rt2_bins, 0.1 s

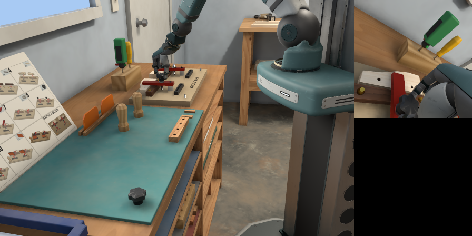R 363 -504 890, 0 0 -100, 48 -88 0, 18, tips 15 24 124, 15 71 125, 7 44 67. Base. Camera 671 857 1284, -24 -89 -39, -96 27 -3

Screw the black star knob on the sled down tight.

0 128 128 128 128 128 128 247 128 128 128 128 128 128 128 129 127 128 128 128
